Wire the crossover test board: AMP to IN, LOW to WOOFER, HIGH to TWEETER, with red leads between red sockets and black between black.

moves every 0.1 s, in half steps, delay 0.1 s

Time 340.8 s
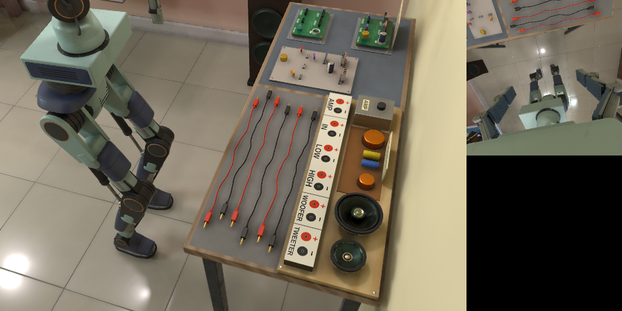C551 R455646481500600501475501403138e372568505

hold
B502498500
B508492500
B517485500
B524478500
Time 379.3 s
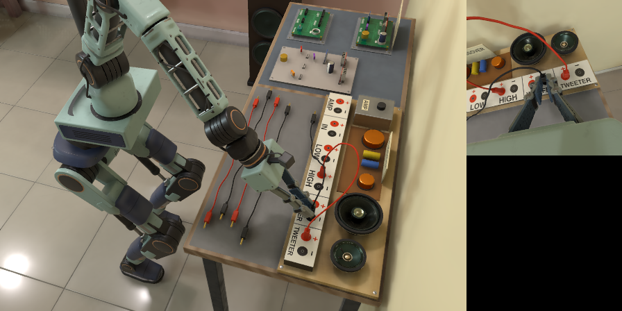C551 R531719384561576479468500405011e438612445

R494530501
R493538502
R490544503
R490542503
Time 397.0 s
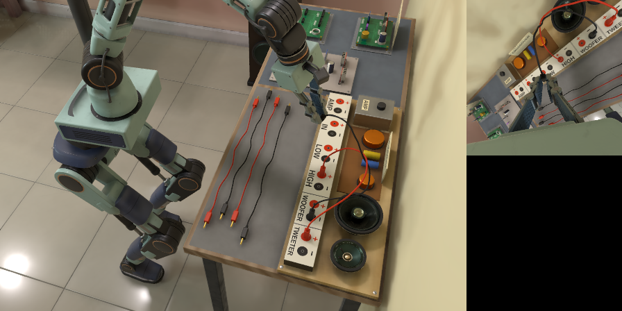C551 R541689427537593499438524425011e447609481

R520578500472480484500
R518570499472480484500
R513560500473480482500
R508550503475478484500
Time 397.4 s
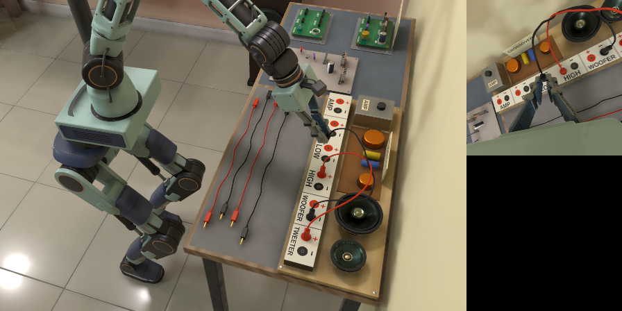C551 R545706427549586487453513412011e447608482

R502538504476482485500
R498526503483486490500
R496514502489492494500
hold
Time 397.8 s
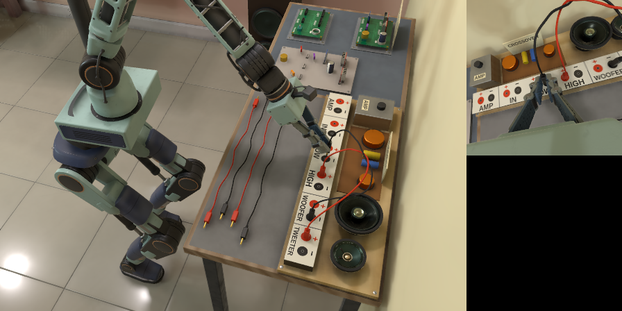C551 R546714427560577480467502406011e443607475

hold
R500500500
hold
hold
hold
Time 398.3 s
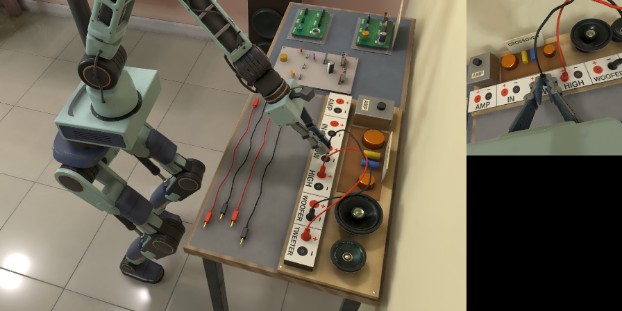C551 R546715427561577479468500405011e443607473

R497504500
R497508500
R498510499
R500512500
R500514500
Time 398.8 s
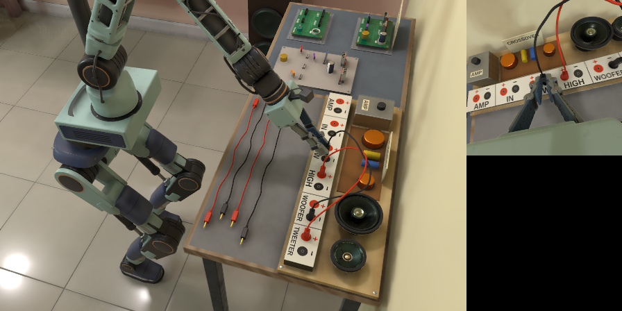C551 R545717427561577479468500405011e443607472

R499514502
R497510500
R497506500
hold
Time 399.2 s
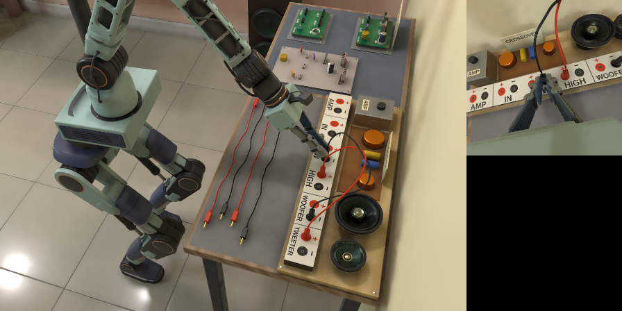C551 R546719427561576479468500405011e443607469

hold
R500516500
R500524500
R497530500
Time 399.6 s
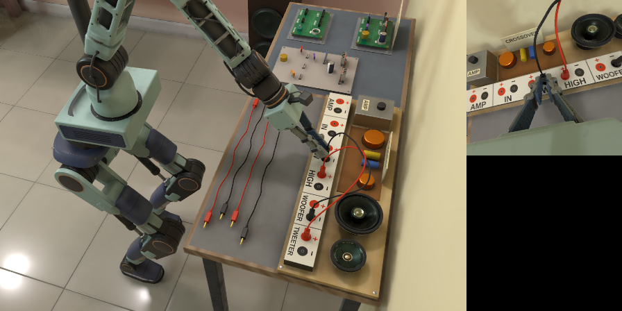C551 R546719427562576479468500405011e443607468

R493530502
R492540501e501512456
R490544503e504514455
R490542503e509512472
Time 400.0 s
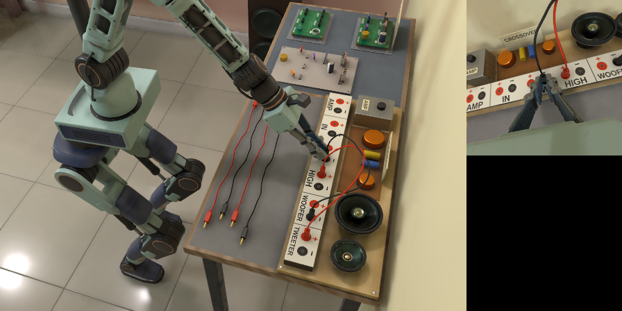C551 R545721428563574478467499405011e441608459

hold
R493526502
R497516500
R497506500
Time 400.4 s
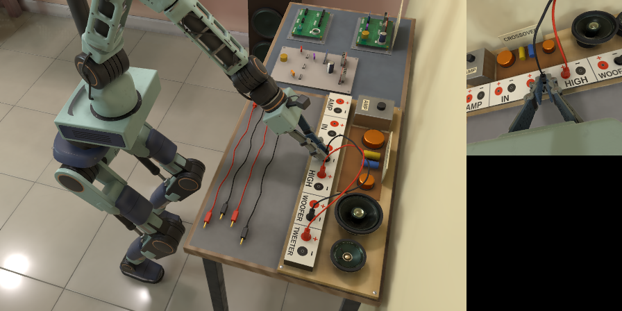C551 R546722427563575479468500405011e441609457

R500500500
R499498502
hold
R497498500
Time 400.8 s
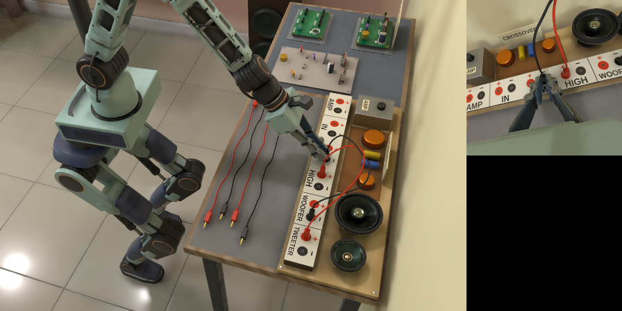C551 R546722427561576479468500405011e444608467

hold
R500500500
hold
hold
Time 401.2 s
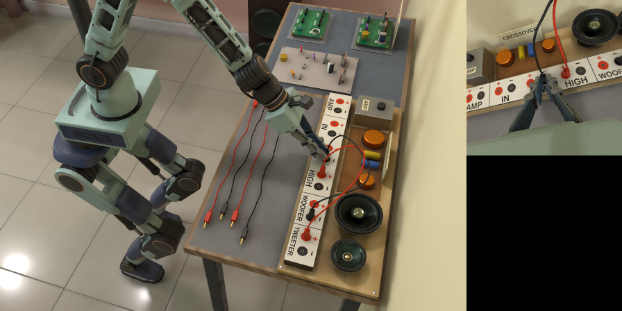C551 R546722427561576479468500405011e444608467

hold
R500500500500500500510
R500500500500500500509
hold
hold
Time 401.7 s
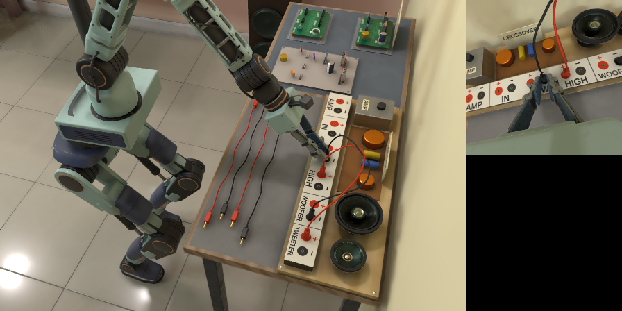C551 R546722427561576479468500405020e444608467

hold
R496496502
R490492503
R484488505
R480484507
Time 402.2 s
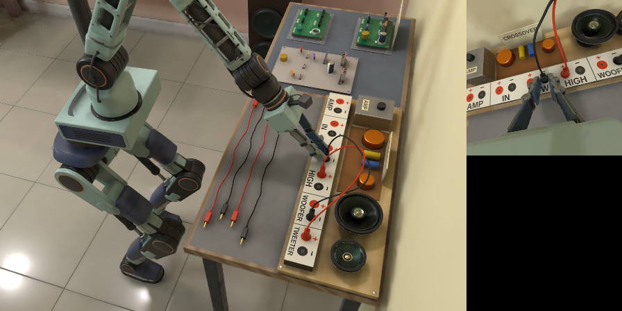C551 R545721428561576479468500405021e443608468

R474478508496496505500
R471472508494492511500
R469470504492486517500
R468470493490482523500
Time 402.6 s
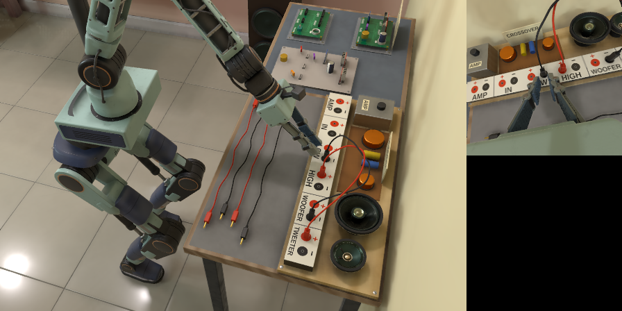C551 R540716429559578480471497404021e439605476

R466472482487480528500
R468472479486480529500
R469474474487480528500
R470476473485480526500
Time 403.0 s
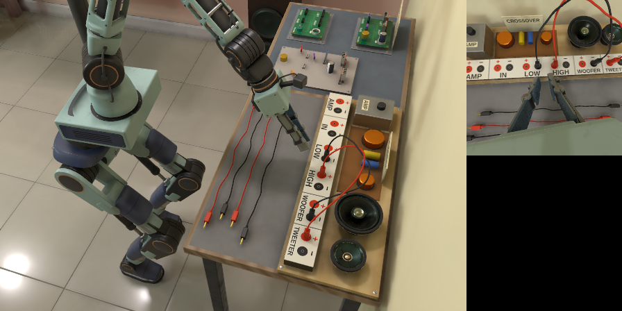C551 R532709427547586480487485402021e438604483

R472476471485480526500
R473478470487478528500
R471482468487480528500
R471486468487480528500
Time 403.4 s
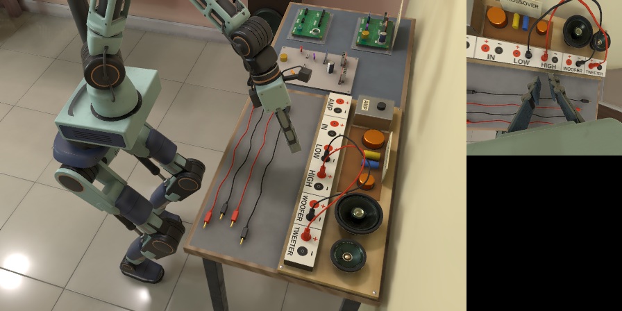C551 R526704421532592477507474404021e439605484

R471490468487478528500
R471494466487480528500
R472498467487480528500
R472502467487480528500
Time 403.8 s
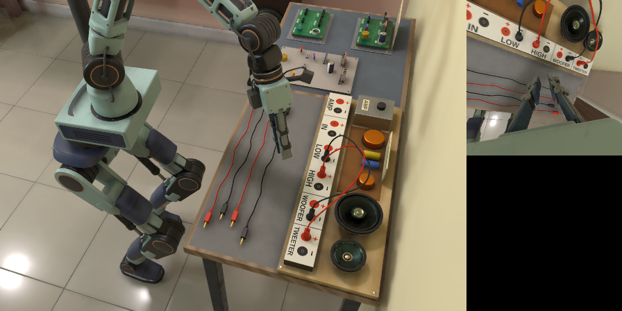C551 R519701413517594472528468410021e443606484

R471508466488480526500
R472510464486480525500
R474514465485480526500
R474516468487478528500
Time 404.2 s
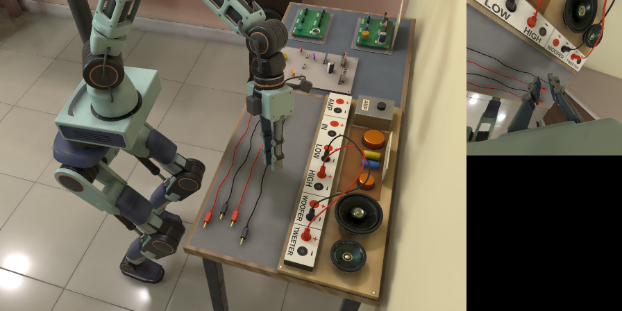C551 R513703405503593464548467419021e448609484

R475520466487478528500
R474522465486480525500
R472524467487480528500
R472524467487480528500
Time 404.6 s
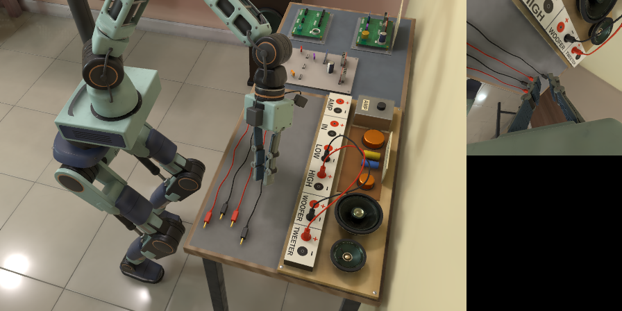C551 R507707398491588454567471432021e453612484

R477528468485478526500
R477530468485478526500
R477532470488480526500
R480536473488480526500
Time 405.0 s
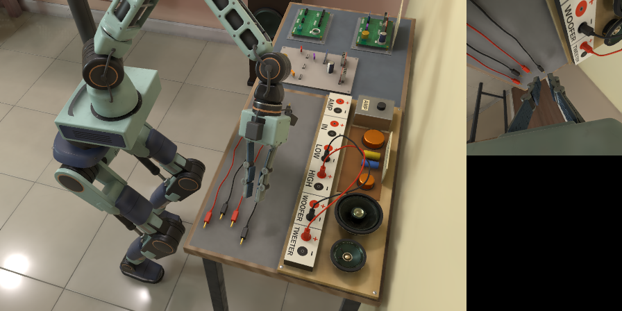C551 R501713390482580442582480447021e460617486

R484540475488478526500
R490542480486478525500
R494536485489482522500
R496528489491486518500
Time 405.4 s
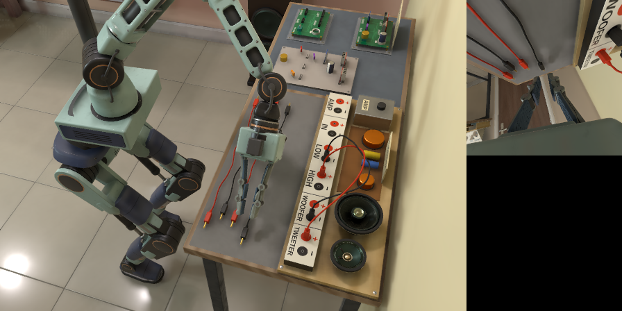C551 R498721385477570432592494462021e468625489

R495516494494492511500
R498506499
hold
hold
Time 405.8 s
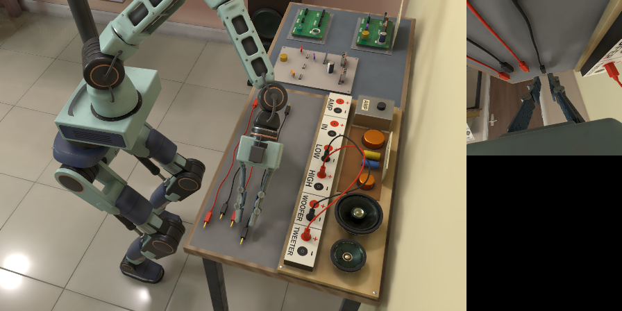C551 R497725383476564427595500468021e473630492

R500500500
R500508497
R500518493
R499524492
R497524490
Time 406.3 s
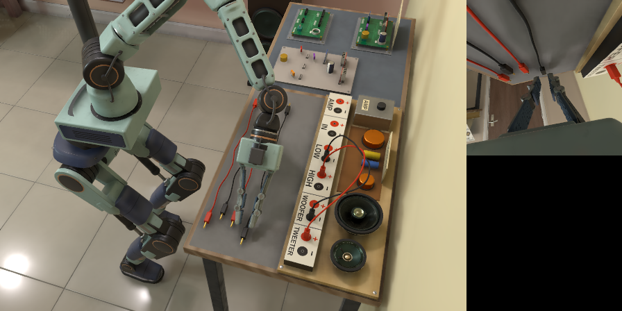C551 R497727382475564427595500468021e474631491

R496524492
R498520493
R500510497
R498504499
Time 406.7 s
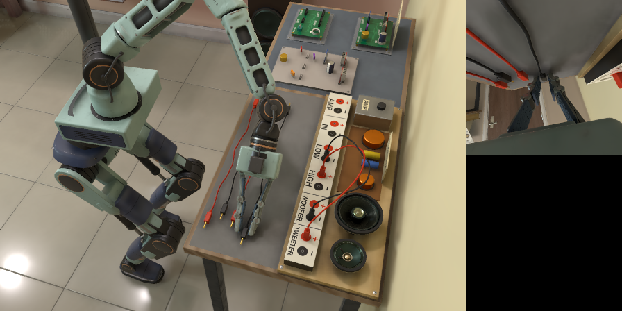C551 R497732380476564427595500468020e476634490

hold
hold
R498504499500500500480
hold
hold
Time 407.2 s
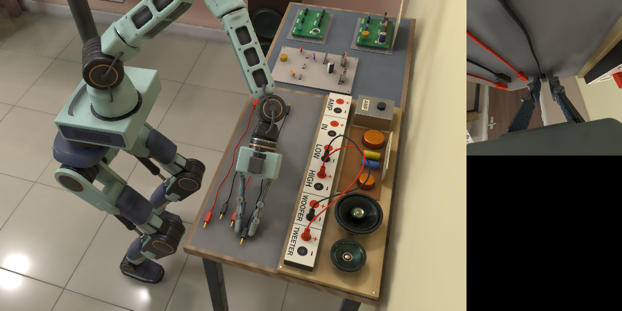C551 R497732380476564427595499469019e476634490

hold
hold
hold
R497498500
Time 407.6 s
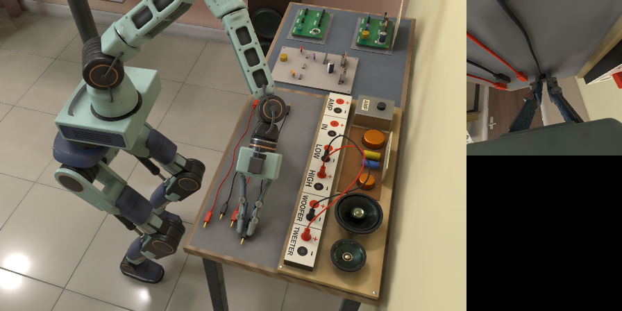C551 R497732380476564427595499469011e476634490

R497488500
R500476500502502497500
R501468498504508491500e480474490
R502464497508514483500e474466481
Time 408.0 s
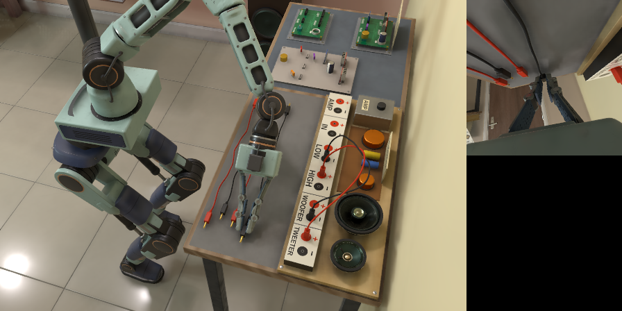C551 R496729380476565428594498467011e475632489

R502462497511518478500
R501462496514520475500
R499464494513520472500
R502464494512520474500
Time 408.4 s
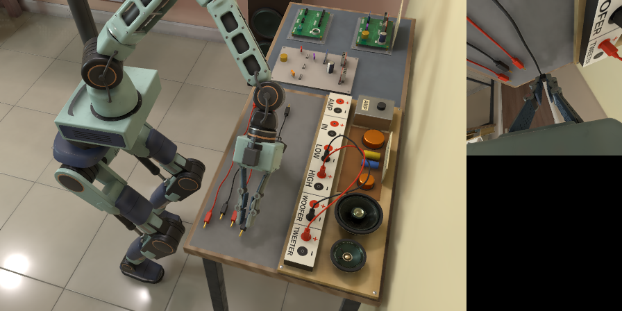C551 R497721380479575437588486454011e468623483

R506464492513522472500
R510468490513522472500
R514470488513522472500
R518474486512520474500
